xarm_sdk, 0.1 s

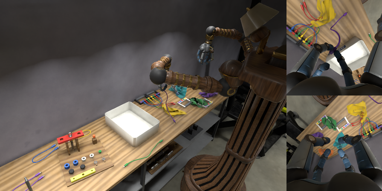R 507 -212 486, 1 0 -100, 99 14 1, 44, tips 0 -32 178, 31 0 179, 0 31 178, -32 0 179. L 606 219 305, -1 0 -100, -100 -8 1, 163, tips 0 148 155, 17 0 179, 0 -34 132, -11 0 176. Base. Camera -288 1387 1170, 58 -60 -54, -69 -72 5
right.set_servo_cartesian([507.1, -212.2, 486.5, 179.7, 0.1, 97.9])
right.set_gripper_position(189)
right.move_thumb(0.0, -31.7, 178.5)
right.move_index(31.5, -0.1, 178.6)
right.move_middle(0.2, 31.4, 178.5)
right.move_ring(-31.7, -0.1, 178.7)
left.set_servo_cartesian([605.7, 219.3, 305.2, 179.5, 0.2, -85.5])
left.set_gripper_position(709)
left.move_thumb(0.0, 148.4, 154.7)
left.move_index(16.9, 0.5, 179.1)
left.move_middle(0.1, -34.2, 132.3)
left.move_ring(-10.7, 0.1, 176.3)
base.move(0.0, 0.0, 0.0)

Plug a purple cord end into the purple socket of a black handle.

right.set_servo_cartesian([506.7, -212.2, 486.3, 179.6, 0.1, 97.9])
right.set_gripper_position(190)
right.move_thumb(0.0, -31.8, 178.5)
right.move_index(31.3, -0.1, 178.8)
right.move_middle(0.2, 31.5, 178.5)
right.move_ring(-31.8, 0.0, 178.7)
left.set_servo_cartesian([634.5, 216.2, 267.1, 180.1, 0.1, -84.1])
left.move_thumb(0.0, 148.0, 155.0)
left.move_index(5.5, -0.1, 173.0)
left.move_middle(0.1, -34.3, 132.3)
left.move_ring(2.4, 0.6, 168.7)
base.move(0.1, 0.1, 0.0)
